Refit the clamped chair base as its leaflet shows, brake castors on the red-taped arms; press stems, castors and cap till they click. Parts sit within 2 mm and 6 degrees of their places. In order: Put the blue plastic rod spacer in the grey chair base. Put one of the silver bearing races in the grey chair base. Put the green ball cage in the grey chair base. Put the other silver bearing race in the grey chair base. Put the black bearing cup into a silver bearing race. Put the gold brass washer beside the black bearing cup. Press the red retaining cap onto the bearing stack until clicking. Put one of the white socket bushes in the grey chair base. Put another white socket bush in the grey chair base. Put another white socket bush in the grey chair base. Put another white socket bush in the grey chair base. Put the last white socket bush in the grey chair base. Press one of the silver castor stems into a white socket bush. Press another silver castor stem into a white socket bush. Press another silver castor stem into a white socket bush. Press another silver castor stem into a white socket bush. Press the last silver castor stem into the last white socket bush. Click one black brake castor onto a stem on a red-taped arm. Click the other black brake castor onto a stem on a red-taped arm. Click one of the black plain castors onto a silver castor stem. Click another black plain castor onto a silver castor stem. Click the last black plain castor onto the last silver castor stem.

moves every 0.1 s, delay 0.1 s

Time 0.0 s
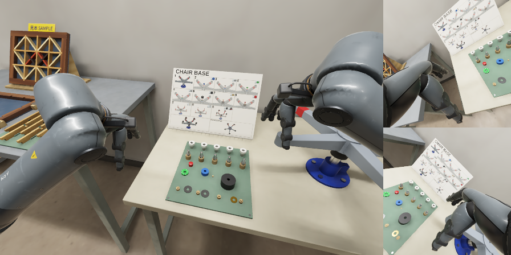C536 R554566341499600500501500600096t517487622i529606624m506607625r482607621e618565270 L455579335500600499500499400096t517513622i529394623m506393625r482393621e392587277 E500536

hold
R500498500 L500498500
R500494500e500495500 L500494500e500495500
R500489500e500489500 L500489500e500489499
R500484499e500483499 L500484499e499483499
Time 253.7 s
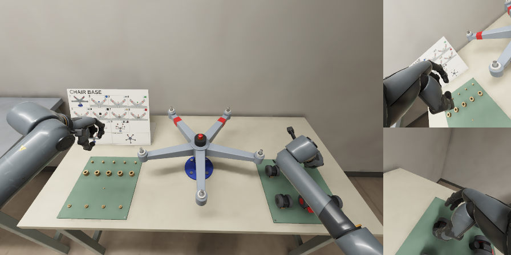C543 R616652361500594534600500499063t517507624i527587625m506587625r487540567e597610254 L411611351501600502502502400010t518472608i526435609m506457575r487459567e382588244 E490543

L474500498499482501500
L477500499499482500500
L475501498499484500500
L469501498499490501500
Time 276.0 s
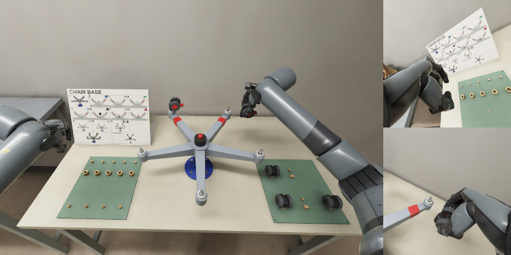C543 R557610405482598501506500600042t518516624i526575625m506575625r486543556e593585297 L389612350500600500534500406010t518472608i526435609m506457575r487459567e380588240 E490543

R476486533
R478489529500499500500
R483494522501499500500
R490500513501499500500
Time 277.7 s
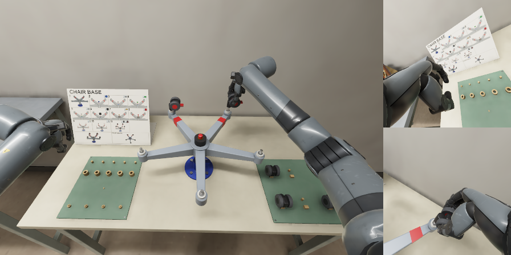C543 R546610418483598499499501600042t517516624i526575625m506575625r486543556e579580308 L389613350500600500534500406010t518472608i526435609m506457575r487459567e380588240 E490543

R501508500
R501509500
R500509500
R500506499
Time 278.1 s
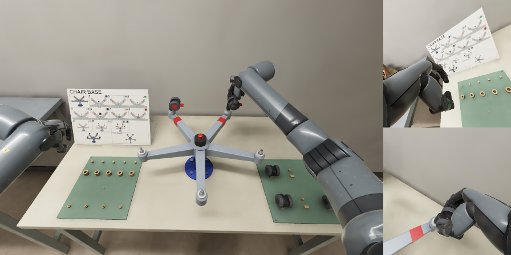C543 R546614418483598499499501600042t517516624i526575625m506575625r486543556e579581308 L389613350500600500534500406010t518472608i526435609m506457575r487459567e380588240 E490543

hold
hold
hold
R500505500
R500508500
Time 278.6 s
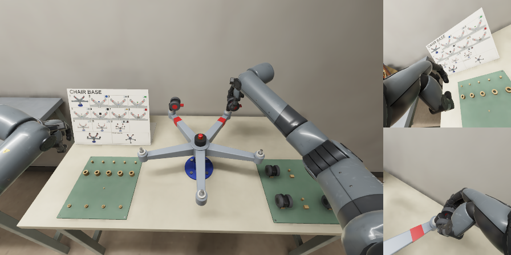C543 R546615418483598500499500600042t517516623i526575625m506575625r486543556e579582308 L389613350500600500534500406010t518472608i526435609m506457575r487459567e380588240 E490543

R500513500
R500517500
R500518500
R500516501
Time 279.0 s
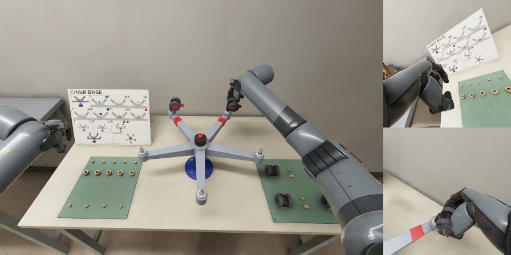C543 R546615419482598501499499600042t517516623i526575625m506575625r486543556e579582309 L389612350500600501534501406010t518472608i526435609m506457575r487459567e381588241 E490543

R500511501e502499499
R501505500
R501501500
R501498500
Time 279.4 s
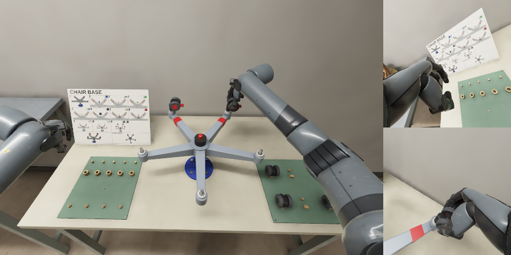C543 R546615418483598499499500600042t517516623i526575625m506575625r486543556e580581308 L389613350500600500534500406010t518472608i526435609m506457575r487459567e381588240 E490543

R500497500
R500497500
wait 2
Rt501520496i499490498m500490497
Rt500501500i500499500m500499500
Rt500499500i500501500m500501500
Rt500499500i500502500m500502500
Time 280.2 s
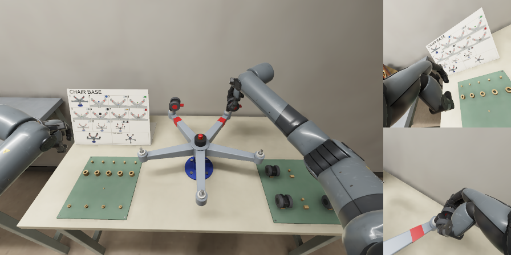C543 R546615418483598499499501600045t517514624i526576625m506576625r486543556e580581307 L389613349500600500534500406010t518472608i526435609m506457575r487459567e380588240 E490543

Rt500499500i500502500m500502500
Rt500499500i500503500m500503500
Rt500493500i501507500m500507500r500498504
Rt500492500i501510500m500510500r500499505
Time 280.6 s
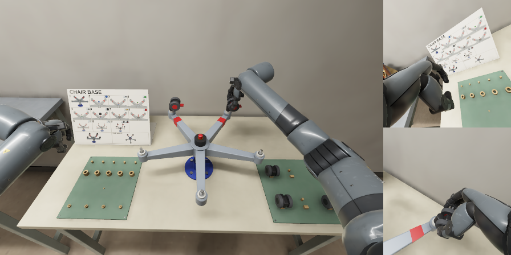C543 R546614418483598500499500600050t517512624i526579625m506579625r486543556e580581308 L389613350500600500534500406010t518472608i526435609m506457575r487459567e380588240 E490543

Rt500494500i501507500m500507500r500499505
Rt500498500r500499506
Rr500499505
Rr500499504
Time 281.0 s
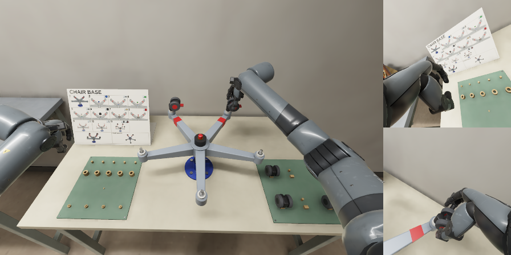C543 R546614418483598499499501600064t517506624i527587625m506587625r487541563e580581308 L389613350500600500534500406010t518472608i526435609m506457575r487459567e380588240 E490543

Rr500499503
hold
R500499500
hold
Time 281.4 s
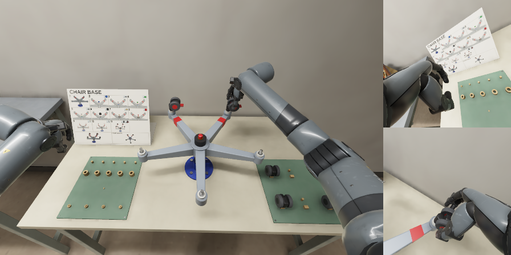C543 R546614418483598499499501600064t517506624i527587625m506587625r487540567e580581308 L389613350500600500534500406010t518472608i526435609m506457575r487459567e380588240 E490543

R500495500
R500488500
R501481499
R502478498500501500500
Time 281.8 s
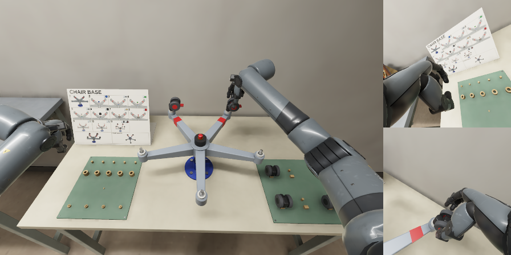C543 R547610418483598499499501600064t517506624i527587625m506587625r487540567e580579308 L389613349500600500534500406010t518472608i526435609m506457575r487459567e380588240 E490543

R506480493500503501500
R513487486500504501500
R523495477500505500500
R532502469500505500500
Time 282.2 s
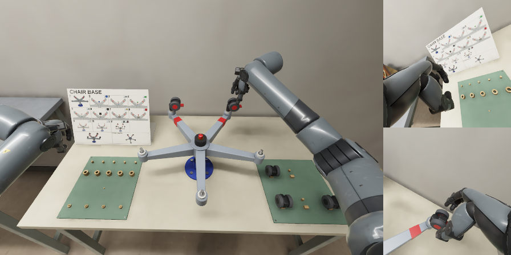C543 R552604412482598501505500600064t517506624i527587625m506587625r487540567e588580304 L389613349500600500534500406010t518472608i526435609m506457575r487459567e381588240 E490543

R534506467500506501500
R530507470500509501500
R526508473500513501500
R523509476501516501500
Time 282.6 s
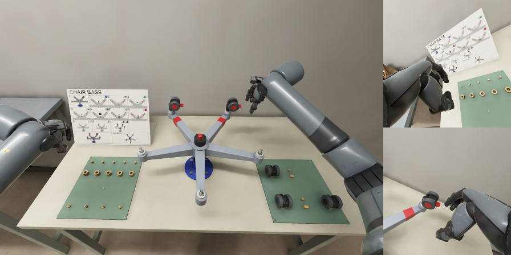C543 R565607400481598504519499598064t517506624i527587625m506587625r487540567e599585291 L389613350500600500534500406010t518472608i526435609m506457575r487459567e380588240 E490543

R523510476501518502500
R525510474501519502500e516507472
R527512471501518501500
R530513469501518501500
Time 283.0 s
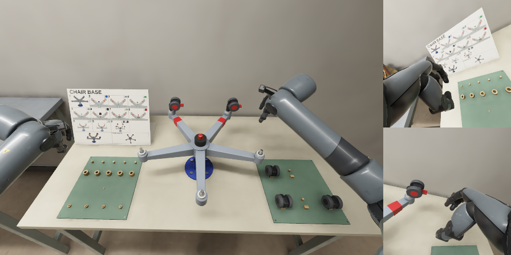C543 R576611388481597512545498589064t517506624i527587625m506587625r487540567e607589277 L389613350500600500534500406010t518472608i526435609m506457575r487459567e380588240 E490543

R532514467501518502500
R534516465501518502500
R536518463501518501500
R536518463501517501500
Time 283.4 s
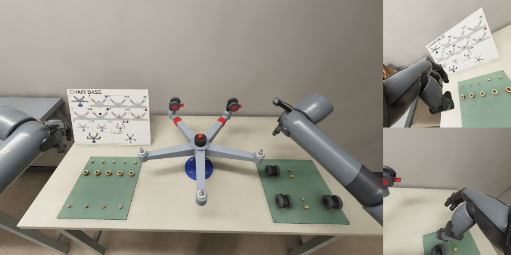C543 R591618373482596520568497573064t517506624i527587625m506587625r487540567e611593261 L389613350500600500534500406010t518472608i526435609m506457575r487459567e380588240 E490543

R536519463501517501500e504506460
R535519464501517501500e501505463
R533518466501518501500e497507467
R530517469501518502500e494508472
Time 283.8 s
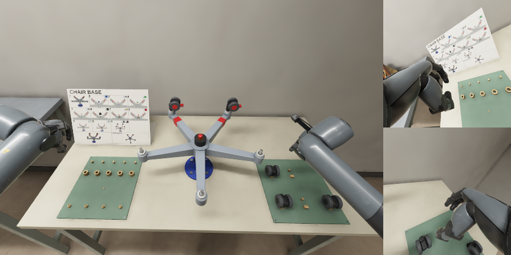C543 R606626358486596526585497553064t517506624i527587625m506587625r487540567e611596244 L389613350500600500534500406010t518472608i526435609m506457575r487459567e380588240 E490543

R528517472501519502500e493508476
R526516474501519501500
R523515476501518501500
R521515478501518501500
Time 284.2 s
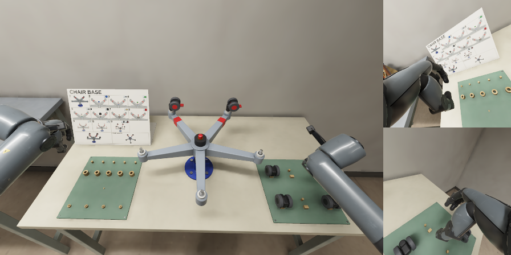C543 R617632348491595531595499531064t517506624i527587625m506587625r487540567e609599236 L389613350500600500534500406010t518472608i526435609m506457575r487459567e380588240 E490543

R523516477501516501500
R527521473500511501500e495500477
R530526469500507500500
R531530469501506500500
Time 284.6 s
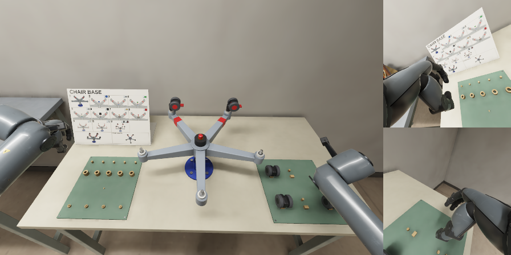C543 R629642335496594533599500510064t517506624i527587625m506587625r487540567e605601225 L389613349500600500534500406010t518472608i526435609m506457575r487459567e381588240 E490543

R526531474501507500500
R518530482500507499500
R509525491500506499500e494505497
R503519497e497503500
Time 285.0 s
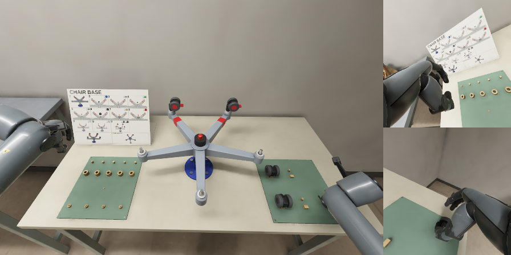C543 R638654327500594534600500500064t517506624i527587625m506587625r487540567e601603220 L389613350500600500534500406010t518472608i526435609m506457575r487459567e380588240 E490543

R501511499
R500504499500501500500
hold
hold
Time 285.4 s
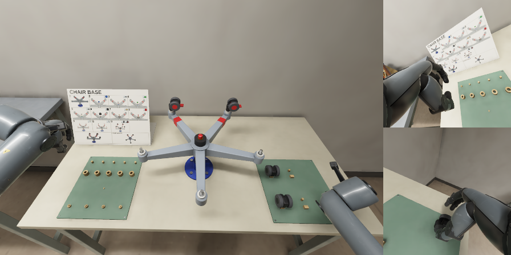C543 R638657326500594534600500499064t517506624i527587625m506587625r487540567e600604220 L389613350500600500534500406010t518472608i526435609m506457575r487459567e380588240 E490543

R500500501
hold
hold
hold
R500506499
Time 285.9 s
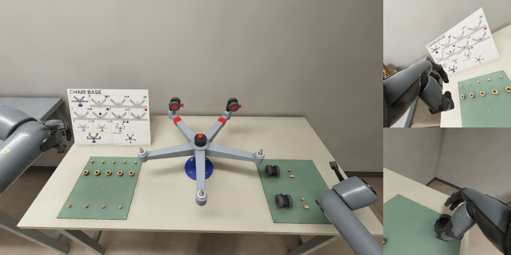C543 R638657326500594534600500499064t517506624i527587625m506587625r487540567e600604220 L389613350500600500534500406010t518472608i526435609m506457575r487459567e380588240 E490543

R500513499501501500500
R500519499
R500521500
R500518499
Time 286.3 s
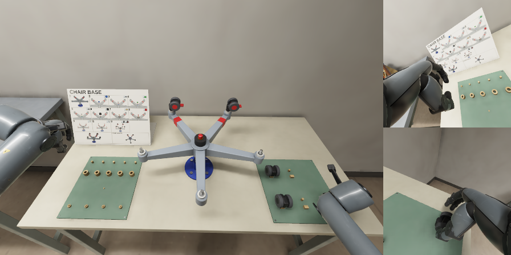C543 R638664326501594535600500498064t517506624i527587625m506587625r487540567e598606221 L389613350500600500534500406010t518472608i526435609m506457575r487459567e380588240 E490543

R500511499
R500505500
hold
R500500500
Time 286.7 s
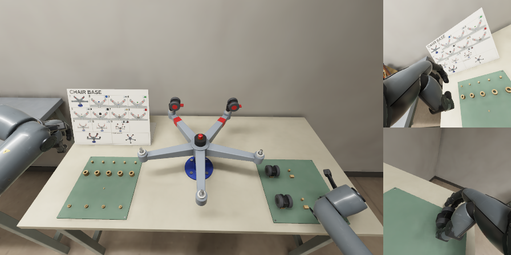C543 R638668326501594535600500498064t517506624i527587625m506587625r487540567e597607221 L389613350500600500534500406010t518472608i526435609m506457575r487459567e380588240 E490543

hold
Rt500502500i500498500m500497500
Rt500505500i500496500m500495500
hold
Rt500504500i500496500m500495500
Rt500504500i500496500m500494500
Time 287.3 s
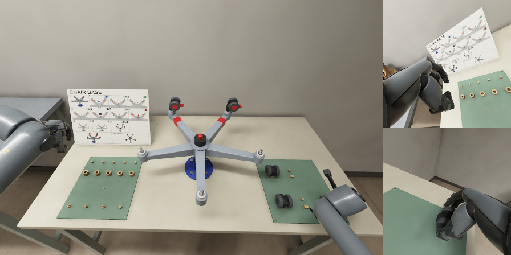C543 R638668326501594535600500498056t517510624i527583625m506582625r487540567e597607221 L389613350500600500534500406010t518472608i526435609m506457575r487459567e380588240 E490543

Rt500504500i500496500
Rt500504500i500495500m500494500
Rt500504500i500495500m500494500
Rt500499500i499495500m500499500
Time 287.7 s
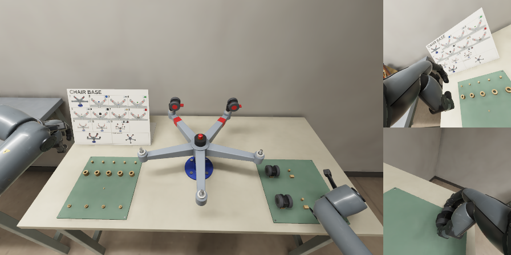C543 R638668326501594535600500498047t517513624i526578625m506577625r487540567e597607221 L389613350500600500534500406010t518472608i526435609m506457575r487459567e380588240 E490543

Ri499494500m500500499
Rt500508499i500496499m500495498r500500499
Rt501524496i499491498m500488496r500500497
Rt503537490i499484496m500482494
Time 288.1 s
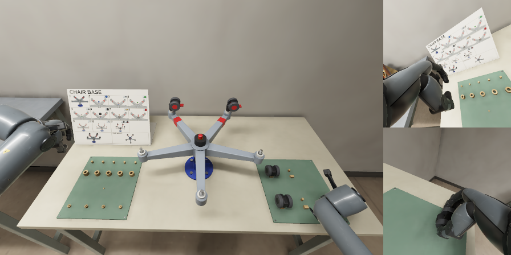C543 R638668326501594535600500498045t517513624i526575625m506575624r487540566e597607221 L389613350500600500534500406010t518472608i526435609m506457575r487459567e380588240 E490543

Rt504539489i499482496m500481494r500500497
Ri498481496m500480494r500500497
R500499500t504538489r500500497
R500498500r500500497
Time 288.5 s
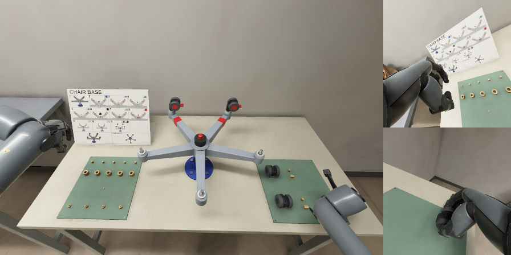C543 R638668326501594535600500498042t516516624i526575625m506575624r487540562e597607221 L389613350500600500534500406010t518472608i526435609m506457575r487459567e380588240 E490543

R500491500m500480493r500500497e505495498
R499483500500498500500
R497473504500493500500r500501497
R494464508499489500500
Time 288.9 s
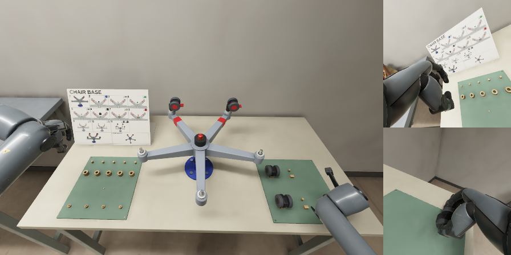C543 R638663326500594535600500501042t516516624i526575625m506575625r487540559e600604220 L389613349500600500534500406010t518472608i526435609m506457575r487459567e380588240 E490543

R489461516499487500500e516484500
R484464522500486500500e517485506
R483471523500484500500r500502499
R484479522500482500500
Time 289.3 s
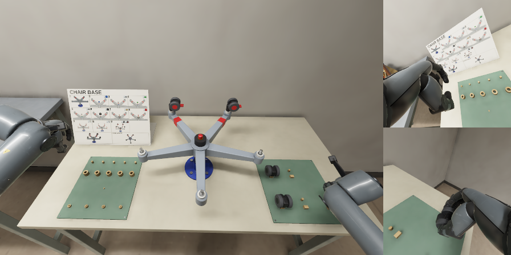C543 R632647334493594534598500521042t516516624i526575625m506575625r487541557e606598221 L389613350500600500534500406010t518472608i526435609m506457575r487459567e380588240 E490543

R483481524500482500500
R481481527500482500500
R477480530500482500500e515487520
R474479533500482501500
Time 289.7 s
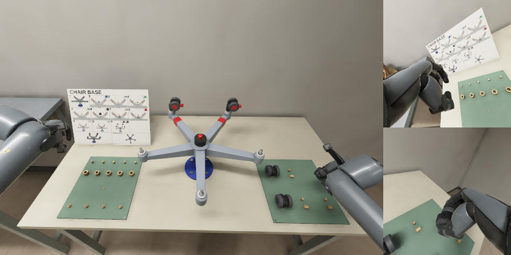C543 R624639345485594530589500546042t516516624i526575625m506575625r486543556e612593228 L389613350500600500534500406010t518472608i526435609m506457575r487459567e380588240 E490543

R471479531500481501500
R468479528500481500500
R466479523500482500500
R466479518500482500500
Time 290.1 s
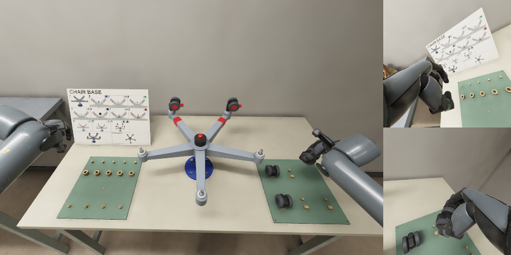C543 R611629358477594525572500569042t516516624i526575625m506575625r486543556e616588239 L389613349500600500534500406010t518472608i526435609m506457575r487459567e380588240 E490543

R464479514500482500500e508485516
R461478510500482500500e507485515
R459478506500482501500t505538488e506487513
R458479502500482501500e505488512
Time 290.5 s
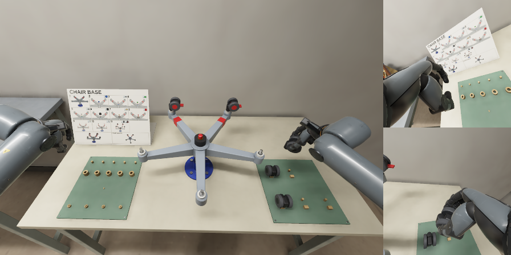C543 R594620363471594517551500586042t516516624i526575625m506575625r486543556e619582246 L389613350500600500534500406010t518472608i526435609m506457575r487459567e380588240 E490543

R458480498500482500500e504488511
R460482496500482500500
R465484497500482501500
R471487497500482501500
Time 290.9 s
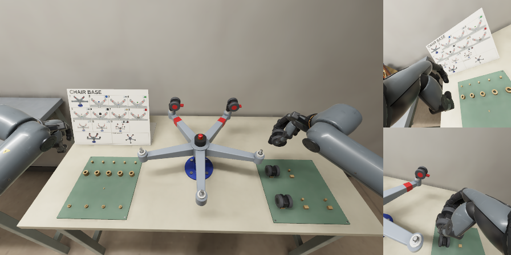C543 R576612362467594509526500597042t517516623i526575625m506575625r486543556e621578251 L389613350500600500534500406010t518472608i526435609m506457575r487459567e381588240 E490543

R473489497500484500500
R475490497500487500500
R476492497500492500500
R478495498500496501500
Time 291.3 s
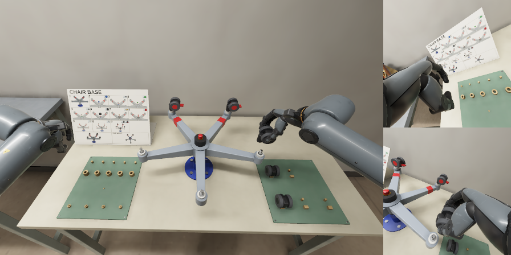C543 R564607361466594502504500600042t517516623i526575625m506575625r486543556e621575255 L389613349500600500534500406010t518472608i526435609m506457575r487459567e380588240 E490543

R485501499500498501500
R494506499500498500500
R499505499500499500500
hold
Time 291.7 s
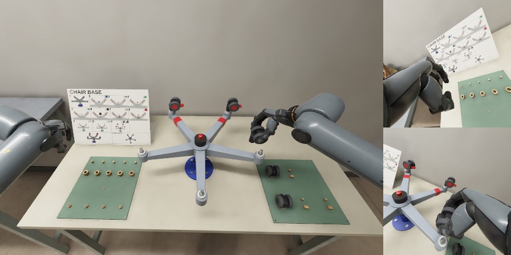C543 R559608360466594500500500600042t517516623i526575625m506575625r486543556e621576257 L389613349500600500534500406010t518472608i526435609m506457575r487459567e381588240 E490543

R500500500
hold
hold
hold
R506499494
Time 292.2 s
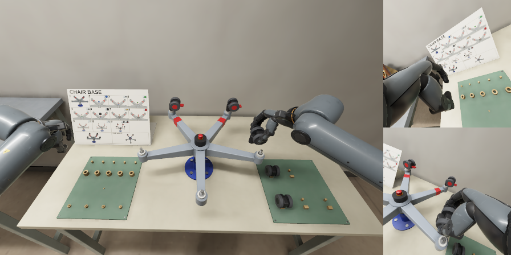C543 R559609361466594500500500600042t517516623i526575625m506575625r486543556e621576257 L389613350500600500534500406010t518472608i526435609m506457575r487459567e380588240 E490543

R512499488
R516500484500499501500
R518501483
R513505487499499500500
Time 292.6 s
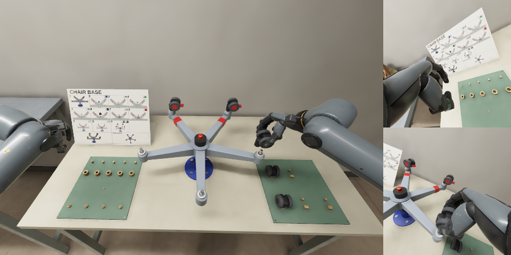C543 R565609355465594500500499600042t517516623i526575625m506575625r486543556e622576248 L389613350500600500534500406010t518472608i526435609m506457575r487459567e380588240 E490543

R506509494
R502509499
R500509500e501499498
R500510500
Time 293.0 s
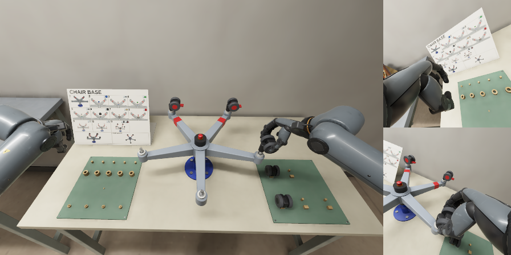C543 R567612353465594500499500600042t517516623i526575625m506575625r486543556e622576246 L389613349500600500534500406010t518472608i526435609m506457575r487459567e381588240 E490543

R500512499
R499509501
R500503501
hold
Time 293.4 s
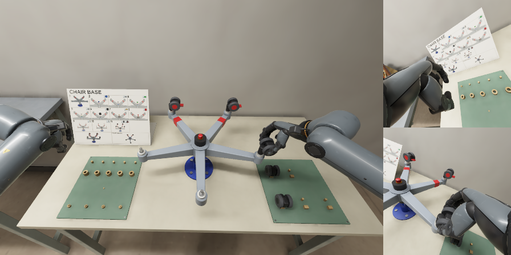C543 R567615353465594499499500600042t517516623i526575625m506574625r486543556e622577245 L389613349500600500534500406010t518472608i526435609m506457575r487459567e380588240 E490543

hold
R500503500
R500507500
R500511500
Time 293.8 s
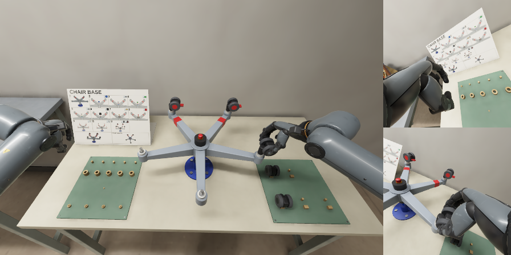C543 R567615353465594500499500600042t517516623i526575625m506574624r486543556e622577246 L389612350500600500534500406010t518472608i526435609m506457575r487459567e380588240 E490543

R500515500
R500515500
R499513500
R499508500
